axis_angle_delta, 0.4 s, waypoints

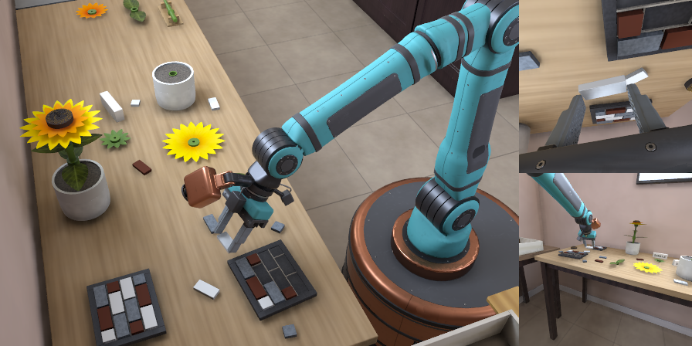R 744 -102 78, 57 -4 -82, 7 100 0, 52. Camera 1146 567 1017, -43 -58 -69, -80 59 0

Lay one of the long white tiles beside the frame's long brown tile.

position: -2.9 8.2 -1.5; rotation: 0.02 0.09 -1.00 4.9; gripper: 5.0
